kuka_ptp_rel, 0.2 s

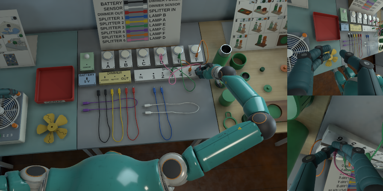R joints 117 100 -118 93 -60 26 58, 582 -461 55, 54 21 -82, -50 86 -11, 0, tips 0 -8 145, 12 0 144, -12 12 147. L joints 64 132 -38 111 -28 60 -92, 433 364 278, 33 -47 -82, -15 -88 44, 20, tips 0 19 145, 12 -18 147, -12 -19 147. Torso joints 392. Base. Camera -19 -120 1270, 37 -3 -93, -8 -100 0

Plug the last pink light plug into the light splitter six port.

R: PTP_REL {A1 -0.69, A2 -0.29, A3 0.03, A4 -0.11, A5 0.46, A6 -0.80, A7 -0.42}
R: SET_thumb({thumb_x 0.0, thumb_y 4.2, thumb_z -1.8})
R: SET_index({index_x 0.0, index_y -2.9, index_z -1.2})
R: SET_middle({middle_x 0.0, middle_y -2.5, middle_z -0.8})
L: PTP_REL {A1 -0.06, A2 -0.07, A3 0.09, A4 -0.06, A5 -0.05, A6 0.02, A7 0.05}
L: GRIP(20.1)
